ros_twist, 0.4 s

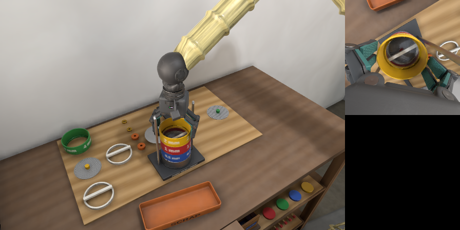R 714 -38 157, 0 0 -100, 97 24 0, 112. Base. Camera 424 496 748, 37 -66 -65, -88 -47 -3

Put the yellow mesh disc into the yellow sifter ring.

twist: {linear: {x: 0.004, y: 0.004, z: 0.193}, angular: {x: 0.00, y: -0.01, z: -0.02}}
gripper: {position: 0.112}
cmd_vel: {linear: {x: 0.000, y: 0.000}, angular: {z: 0.000}}
